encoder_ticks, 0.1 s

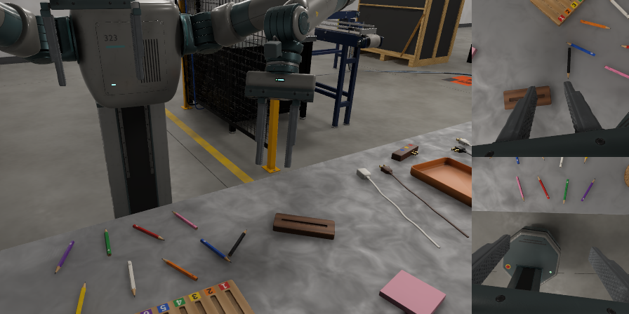R joints 117 30 -86 106 -63 100 -101, 511 -110 1156, 0 0 -100, 0 -100 0, 128. L joints 117 39 -117 103 98 -57 26, 682 174 1006, 31 -21 -93, -57 -82 0, 44. Torso joints 653. Camera 1247 -141 1321, -83 35 -43, 38 92 1
3381,2393,1065,3254,1337,3181,896,128,3378,2494,717,3219,3166,1402,2346,44,653

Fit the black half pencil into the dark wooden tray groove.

3382,2393,1065,3253,1338,3182,895,128,3296,2455,732,3196,3106,1516,2293,44,652
